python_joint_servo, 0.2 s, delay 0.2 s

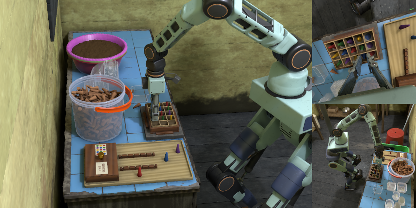R joints 11 51 -37 106 46 40 -54, 398 -304 71, 0 1 -100, 36 93 1, 20. Torso joints 265. Base. Camera 1174 1014 1109, -43 -72 -54, -87 49 3
arm.servo_j([0.199, 0.884, -0.640, 1.851, 0.811, 0.698, -0.948])
arm.gripper.move(0.020)
torso.move(0.265)
base.move(0.000, 0.000, 0.000)

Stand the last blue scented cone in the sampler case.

arm.servo_j([0.109, 0.830, -0.658, 1.900, 0.786, 0.699, -0.874])
